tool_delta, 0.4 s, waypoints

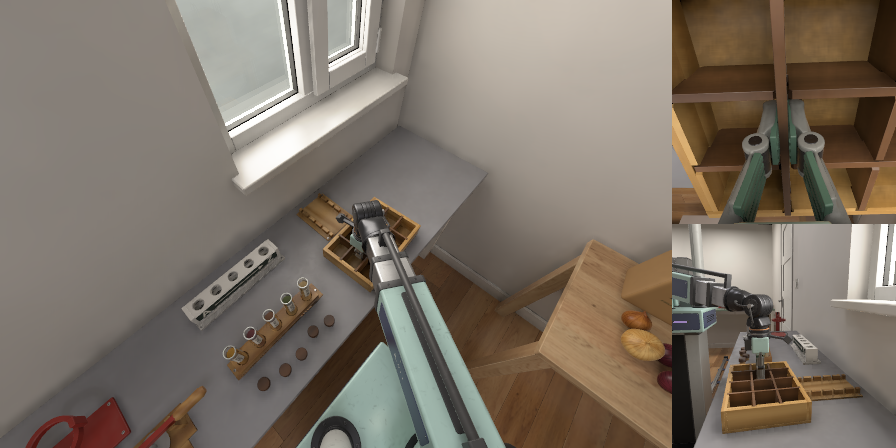R 84 816 416, 0 100 0, 64 0 77, 5. Base. Head 44 57. Camera 856, 0 84 55, 100 0 0

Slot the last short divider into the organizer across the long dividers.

R500501506500500500495 B500500500
